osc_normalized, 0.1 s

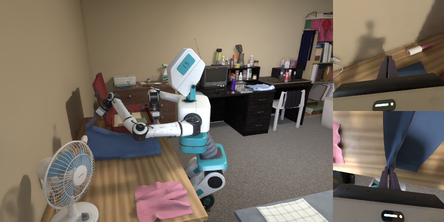R 296 93 152, -4 14 -99, 28 -95 -15, 6. L 723 184 251, 71 6 -70, 9 -100 1, 4. Base. Camera 85 1379 783, 10 -94 -34, -100 -10 -2

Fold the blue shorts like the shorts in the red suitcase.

[-0.021, 0.031, 0.005, -0.006, -0.003, 0.019, 0.94, -0.028, 0.059, 0.018, 0.006, 0.002, 0.011, 0.91, 0.000, 0.000, 0.000]
